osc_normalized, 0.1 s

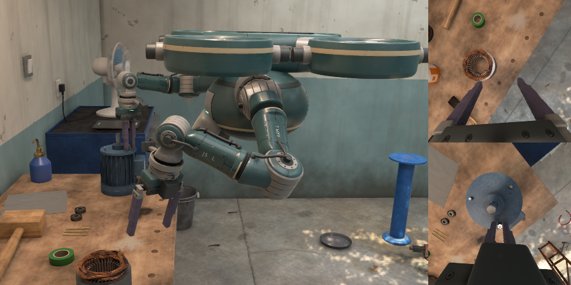R 397 -294 179, 0 0 -100, -77 -63 0, 15. L 277 348 178, 24 -19 -95, -80 -59 -8, 80. Camera 201 1247 612, -6 -96 -26, -100 6 2

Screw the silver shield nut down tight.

[0.001, 0.005, 0.000, 0.000, 0.000, 0.321, 0.63, 0.000, 0.000, 0.000, 0.000, 0.000, 0.000, -1.00]
